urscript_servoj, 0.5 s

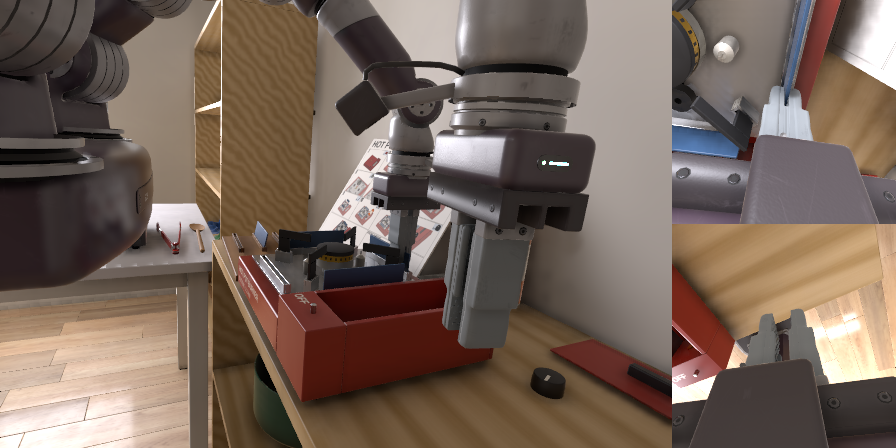R joints 23 18 16 120 0 25 -8, 349 -314 150, 0 0 -100, -26 -97 0, 14. L joints -24 42 27 67 0 44 114, 500 -6 93, 0 0 -100, 100 0 0, 2. Torso joints 717. Base. Camera 158 -492 262, 41 88 -22, 91 -41 7
servoj([0.4049, 0.3136, 0.2837, 2.1027, -0.0042, 0.4419, -0.1373]) # right
rq_move(218) # right
servoj([-0.4160, 0.7258, 0.4665, 1.1736, -0.0032, 0.7731, 1.9893]) # left
rq_move(250) # left
set_torso([0.717])
set_base([0.000, 0.000, 0.0000])

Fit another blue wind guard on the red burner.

servoj([0.4058, 0.3096, 0.2836, 2.1061, -0.0036, 0.4415, -0.1388]) # right
servoj([-0.4110, 0.6959, 0.4645, 1.1918, 0.0098, 0.7859, 1.9758]) # left
rq_move(255) # left
set_base([0.000, 0.000, -0.0002])
